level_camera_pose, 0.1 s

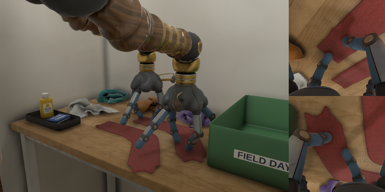R 117 314 679, 0 100 0, -43 0 90, 40, tips 0 -30 179, 146 0 157, 0 29 179, -146 0 157. L 10 314 920, 0 100 0, 82 0 -57, 40, tips 0 30 179, 146 0 157, 0 -30 179, -146 0 157. Base. Camera 339, 0 25 97, 100 0 0
R529579420500600500457500590040t500500500i500500500m500500500r500500500 L502579480500600500582500443040t500500500i500500500m500500500r500500500 B500500500

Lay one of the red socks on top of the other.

R529580420500600500457500590039 L502579480500600500582500443039i501500500r499500500
